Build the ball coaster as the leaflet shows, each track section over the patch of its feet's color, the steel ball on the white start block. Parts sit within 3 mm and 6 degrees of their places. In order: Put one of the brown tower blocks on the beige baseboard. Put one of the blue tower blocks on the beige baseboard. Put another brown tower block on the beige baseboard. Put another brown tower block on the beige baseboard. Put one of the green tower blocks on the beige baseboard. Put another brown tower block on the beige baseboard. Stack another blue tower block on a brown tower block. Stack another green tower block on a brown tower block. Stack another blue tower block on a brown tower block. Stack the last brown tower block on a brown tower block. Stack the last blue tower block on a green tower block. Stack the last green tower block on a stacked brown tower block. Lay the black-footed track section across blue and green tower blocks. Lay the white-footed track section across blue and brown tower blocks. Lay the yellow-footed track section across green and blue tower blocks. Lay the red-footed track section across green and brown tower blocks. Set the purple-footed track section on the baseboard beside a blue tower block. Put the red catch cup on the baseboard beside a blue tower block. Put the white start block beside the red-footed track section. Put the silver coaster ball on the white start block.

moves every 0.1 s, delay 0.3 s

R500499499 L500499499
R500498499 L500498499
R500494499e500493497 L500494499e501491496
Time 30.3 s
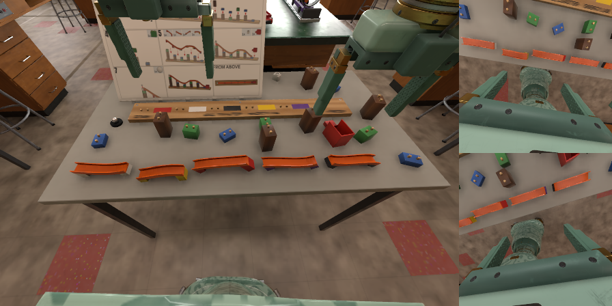C554 R553547307500600500600500498110e616510277 L477537320500600500600500498110e412493290 E501554

R500488498e499486495 L500488498e502483492
R500483498501500500500e498481494 L500482497501500500500e502479491
R500479499e498478493 L500479498e503477491
R500476499e497475493 L500476499e504475491
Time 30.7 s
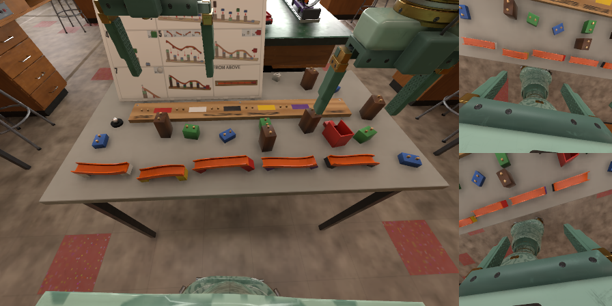C554 R553547307500600500600500498110e616510277 L477537321500600500600500498110e413492290 E501554

R500475499e497474493 L500475499e504475491
R500478499e497476493 L500478500e503477493
R500479499e498476494 L500479500e503478494
R500477500e497475494 L500477500e503477493
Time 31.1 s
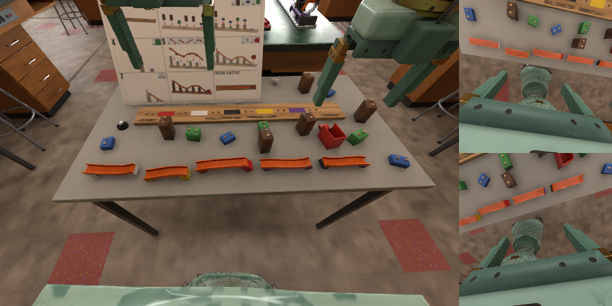C554 R553545311500600500600500498110e615509279 L478535324500600500600500498110e414491290 E501554

R500477499e497475494 L500477499e503478493
R500480499e498478495 L500480499e502480495
R500479500e498478495 L500480500e502480495
R500479500e497477495 L500479500e503479495
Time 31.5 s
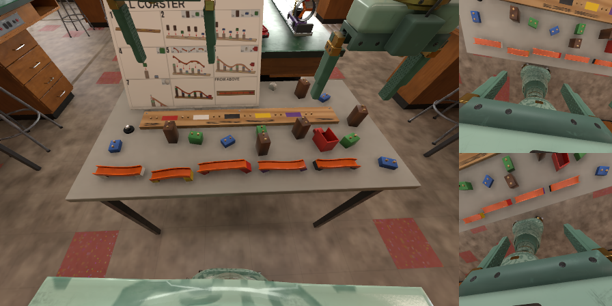C554 R553545316500600500600500498110e614507280 L478535329500600500600500498110e416490292 E501554

R500480499e498478495 L500480499e503480495
R500481500e498480496 L500481499e502481496
R500481500e498479496 L500481500e502481496
R500480500e498478496 L500480500e502480496
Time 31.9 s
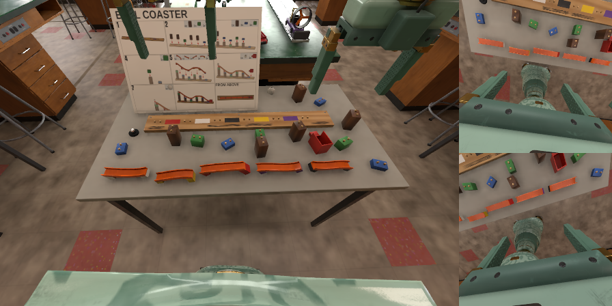C554 R553545319500600500600500498110e613506282 L478535332500600500600500498110e418490293 E501554

R500479500e498477496 L500479500e503480496
R500480500e498478496 L500480500e503480496
R500480500e498479496 L500480500e502481497
R500480500e498478496 L500480500e502481497
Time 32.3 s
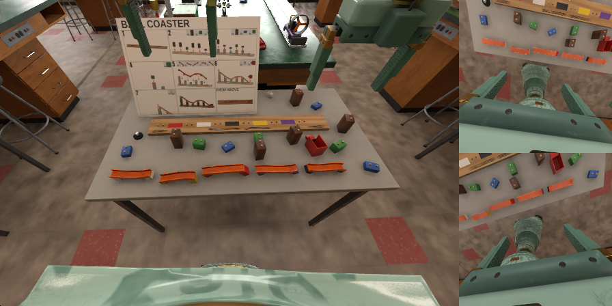C554 R553546323500600500600500498110e612506283 L478536336500600500600500498110e419490294 E501554

R500480500e498478497 L500481500e502481497
R500481499e498479497 L500481500e502481498
R500483500e499479497 L500483500e501482498
R500488500e499483498 L500488500e501485499
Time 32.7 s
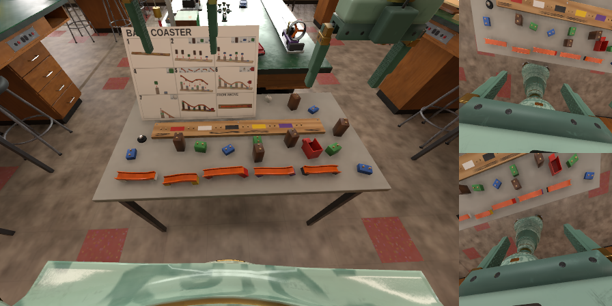C554 R553546326500600500600500498110e611505284 L478536339500600500600500498110e420491296 E501554

R500493500e499490499 L500493500e501491500
hold
hold
hold
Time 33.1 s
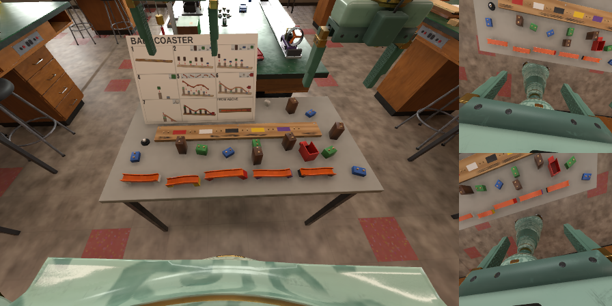C554 R554548328500600500600500498110e611504285 L478538341500600500600500498110e421491297 E501554

L499498499500500500500
hold
L498501499
L493505497500502500500
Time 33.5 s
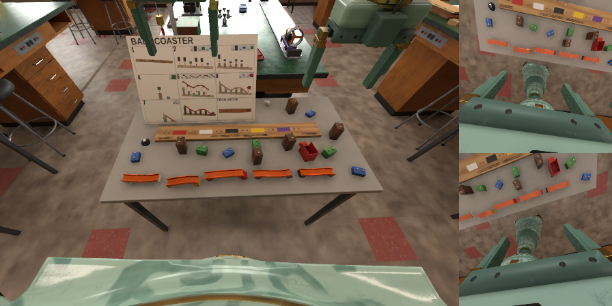C554 R554548328500600500600500498110e610504285 L478538341500600500600500498110e421491297 E501554

L484510495500504500500
L474517491500506500500
L466522488500507500500
L461525487499508500500
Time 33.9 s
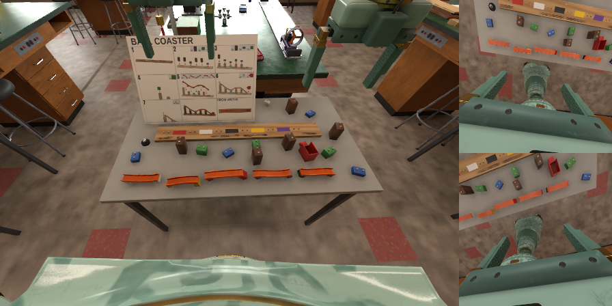C554 R554548328500600500600500498110e610504285 L475540340500600500600500496110e419491297 E501554

L459527487499509500500
L459528487500509500500
L460528486500508500500
L460527486500508500500
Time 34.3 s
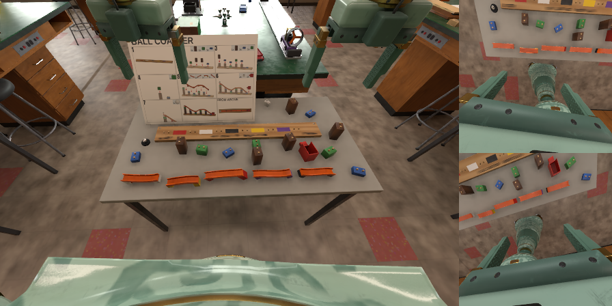C554 R554548328500600500600500498110e611504285 L460551336500600500599500485110e404498294 E501554

L459527487499509500500
L459527487499509501500
L460527487500508501500
L462526488500508500500
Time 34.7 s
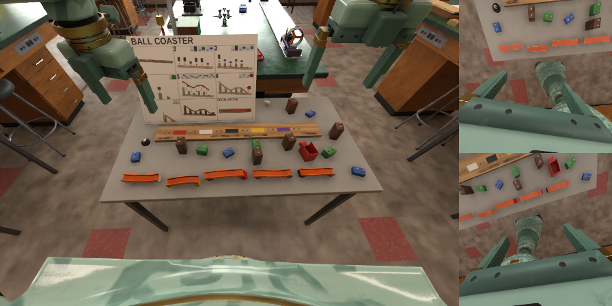C554 R554548328500600500600500498110e611504285 L442563330501600500596499471110e387509286 E501554

L467523489500507500500
L476516491500505501500
L485510495500503501500
L493504498
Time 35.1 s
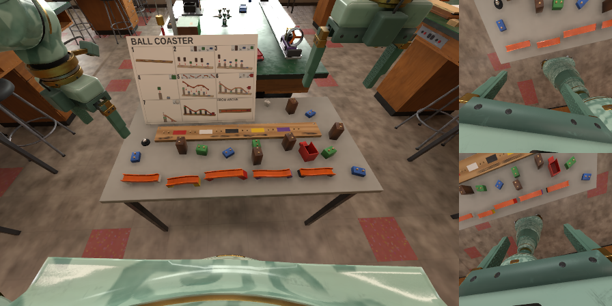C554 R554548328500600500600500498110e611504285 L425576324501600500591499459110e374521275 E501554

hold
hold
hold
hold
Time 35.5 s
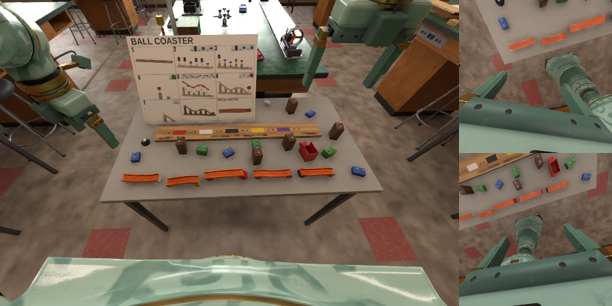C554 R554548328500600500600500498110e611504285 L419579322500600500590500456110e370525269 E501554

hold
R499500499
R496501499499500502500
R492502498498500505500
R488503497498500507500e501503501
R484504496498500509500e501503501
R479503494497501511500e502507502 L500500499
R476502493496501514500e502508502
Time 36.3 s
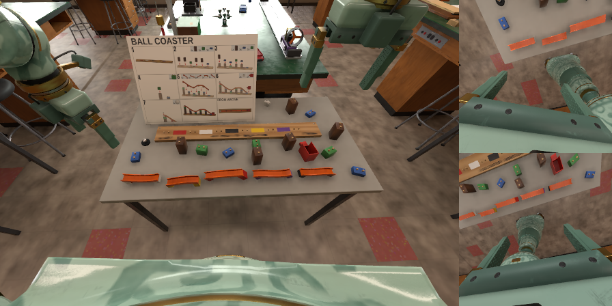C554 R552549328496600499600504498110e611505286 L419579323500600500590500456110e370525269 E501554

R472501492495502516500e503509502
R469499491493504518500e504511502
R465495490492505521500e504512502
R462490489490507524500e504514502
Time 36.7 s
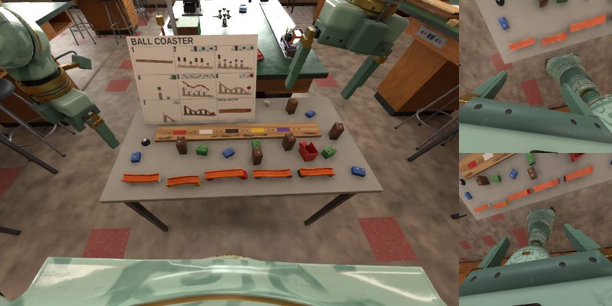C554 R543550325480598494598520497110e611507286 L419580322500600500590500456110e370525269 E501554

R462485490488509525500e504515502
R462479492485511527500e504516502
R462472494482513529500e505517501
R466465498480515529500e506518500
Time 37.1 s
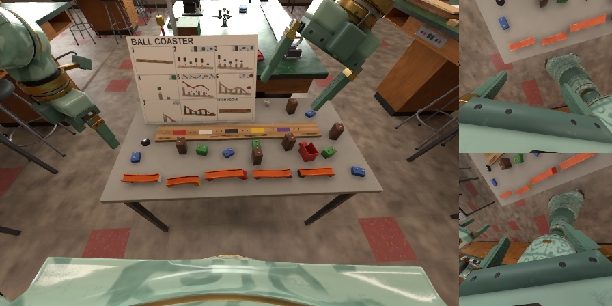C554 R527548321451586485587547486110e612512288 L419580322500600500590500456110e370525269 E501554

R471460504476518530500e505518500
R477457512472520530500e505520500
R485456520469521529500e507521498
R494458529465522529500e506522498
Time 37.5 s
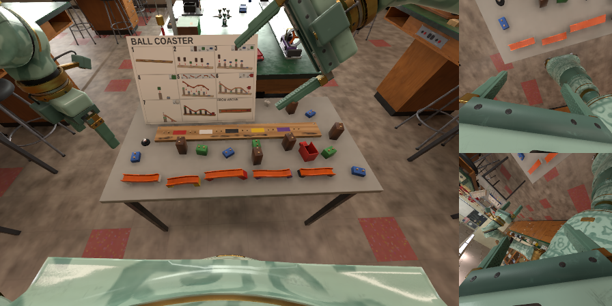C554 R511536319418554479557569456110e614519288 L419579322500600500590500456110e370525269 E501554

R504463537462523529500e506523497
R513472545458523528500e506522496
R522484552454523526500 L500499500500501500500
R530497556451524525500
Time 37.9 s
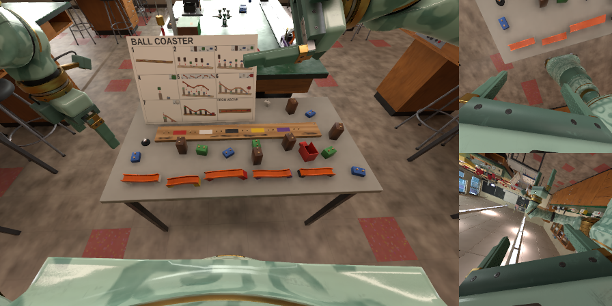C554 R504518327400507494508552415110e616527288 L419580322500600500590500456110e370525269 E501554

R536512555448524524500
R541527551444523524500
R545539544443523525500e507513491
R547549534443524525500e508512490
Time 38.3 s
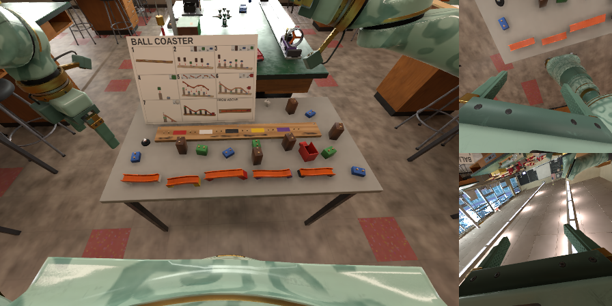C554 R512510349409479536468481407110e618535286 L419580323500600500589500455110e370525269 E501554

R547555521444524524500e507508490
R546557509446525524500
R544556497449527522500 L500500499
R541553487453528520500
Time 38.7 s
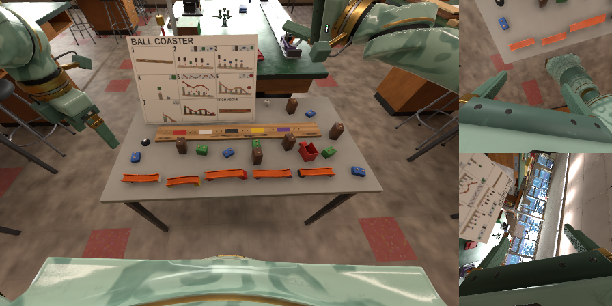C554 R531526369433499575468410470110e622540282 L419579323500600500589500455110e370525269 E501554

R538548479457528517500e507499491
R536544471460528514500e506501491
R533540466462528512500e506499491
R530534462466527509500e506498491
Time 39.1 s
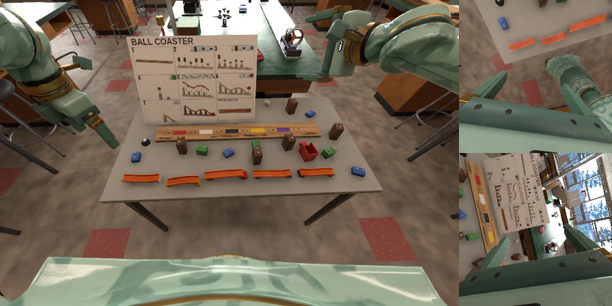C554 R550551369457543580506414550110e625541277 L419580323500600500589500455110e370525269 E501554

R528529460469525506500e505498492
R526523460471524504500e505499492
R524518461474522502500e504499493
R522514463477520500500e503498495
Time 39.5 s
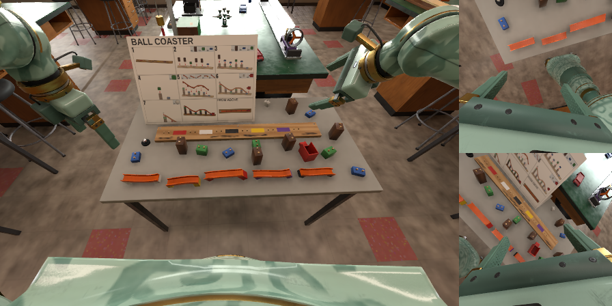C554 R564569355475577559547457577110e628541273 L419580323500600500589500455110e370525269 E501554

R520510465480518498500e503497495
R518507468483516497500e503498494
R516504472485514497500e502499496
R515502476487512497500e501499498
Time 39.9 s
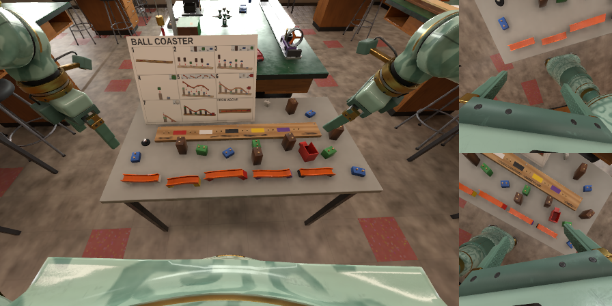C554 R575577338486594532573488567110e630540269 L419580322500600500589500455110e370525269 E501554

R513501480489510497500e501499498
R511500483491509497500e502499496
R509500486493507497500e501499498
R506500489495505497500e500499500
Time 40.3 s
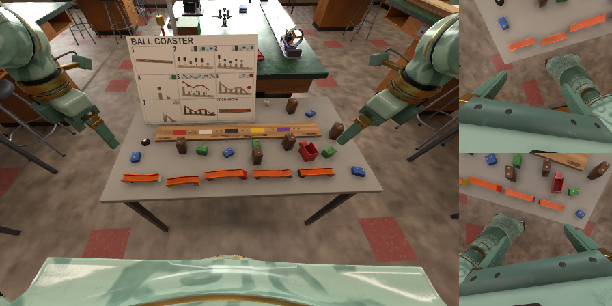C554 R582579325494599512586499551110e632540266 L419579322500600500589500455110e370525269 E501554

R504499493497503498500e500500500
R503499496498502499500
hold
hold
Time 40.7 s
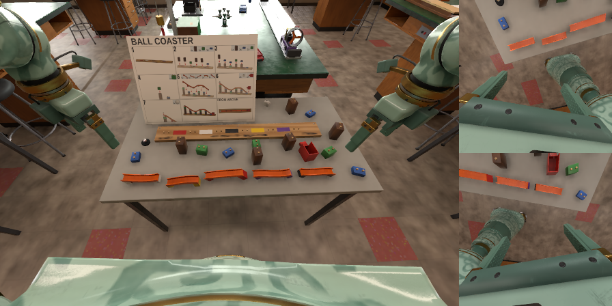C554 R586580319499600502591500541110e632539265 L419579322500600500589500455110e370525269 E501554

hold
hold
B502499500
B505496501
B508493502
